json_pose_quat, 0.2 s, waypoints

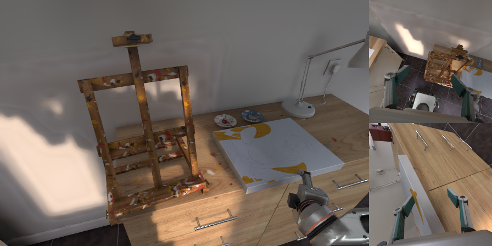R 417 -511 9, 65 -53 -54, -46 30 -84, 100. L 467 95 588, 51 4 -86, 8 -100 0, 122. Camera 124 -23 602, 77 -21 -60, -26 -96 0
{"right": {"position": [0.417, -0.511, 0.009], "rotation": [0.193, -0.399, 0.783, -0.436], "gripper": 0.100}, "left": {"position": [0.467, 0.095, 0.588], "rotation": [0.012, -0.963, -0.039, -0.267], "gripper": 0.122}}

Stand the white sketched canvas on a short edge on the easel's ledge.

{"right": {"position": [0.418, -0.514, 0.013], "rotation": [0.207, -0.341, 0.752, -0.524], "gripper": 0.088}, "left": {"position": [0.466, 0.096, 0.588]}}
